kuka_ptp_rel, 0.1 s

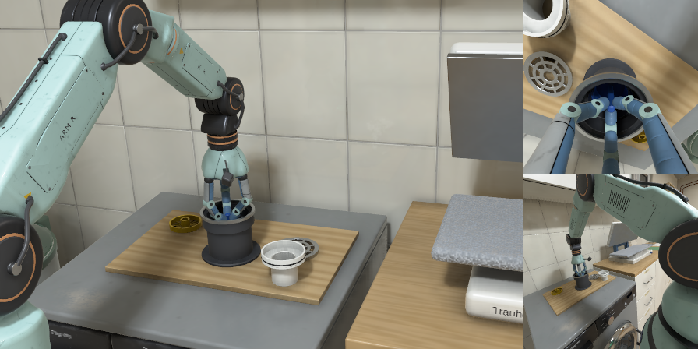R joints 3 44 79 2 53 -94, 593 -25 99, 0 2 -100, 0 100 2, 7, tips 0 -11 146, 10 6 147, -10 6 146. Torso joints 313. Base. Camera -528 -621 681, 85 39 -37, 39 -92 -7

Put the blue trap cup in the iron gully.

PTP_REL {A1 0.00, A2 -0.14, A3 0.03, A4 0.00, A5 0.10, A6 0.01}
GRIP(10.4)
SET_thumb({thumb_x 0.0, thumb_y -2.4, thumb_z 0.7})
SET_index({index_x 2.2, index_y 1.1, index_z 0.3})
SET_middle({middle_x -2.4, middle_y 1.6, middle_z 0.3})
